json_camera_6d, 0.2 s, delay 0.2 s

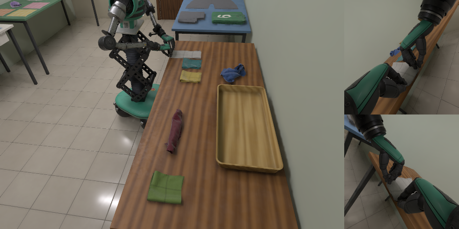R -28 -490 1900, 36 55 75, 79 -61 7, 0, tips 12 40 124, 17 52 126, 3 54 126, -13 47 122, -27 49 109. L -13 -545 1960, 31 87 38, -62 -11 78, 0, tips 14 -42 124, 22 -51 126, 4 -53 127, -12 -44 120, -28 -49 110. Base. Camera 1680, -3 -75 -66
{"right": {"position": [-0.028, -0.490, 1.900], "rotation": [-0.499, -0.561, 0.660, 0.786, -0.614, 0.072], "gripper": 0.000, "thumb": [0.012, 0.040, 0.124], "index": [0.017, 0.052, 0.126], "middle": [0.003, 0.054, 0.126], "ring": [-0.013, 0.047, 0.122], "little": [-0.027, 0.049, 0.109]}, "left": {"position": [-0.013, -0.545, 1.960], "rotation": [-0.721, 0.478, -0.502, -0.617, -0.114, 0.778], "gripper": 0.000, "thumb": [0.014, -0.042, 0.124], "index": [0.022, -0.051, 0.126], "middle": [0.004, -0.053, 0.127], "ring": [-0.012, -0.044, 0.120], "little": [-0.028, -0.049, 0.110]}, "base": [0.000, 0.000, 0.000]}

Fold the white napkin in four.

{"right": {"position": [-0.027, -0.487, 1.901], "rotation": [-0.498, -0.561, 0.661, 0.788, -0.611, 0.075], "gripper": 0.000, "thumb": [0.017, 0.065, 0.114], "index": [0.020, 0.035, 0.119], "middle": [0.004, 0.045, 0.122], "ring": [-0.013, 0.047, 0.122], "little": [-0.027, 0.049, 0.109]}, "left": {"position": [-0.012, -0.544, 1.962], "rotation": [-0.720, 0.479, -0.502, -0.619, -0.117, 0.776], "gripper": 0.000, "thumb": [0.018, -0.066, 0.114], "index": [0.020, -0.037, 0.120], "middle": [0.005, -0.044, 0.122], "ring": [-0.011, -0.044, 0.120], "little": [-0.028, -0.049, 0.110]}, "base": [0.000, 0.000, 0.000]}
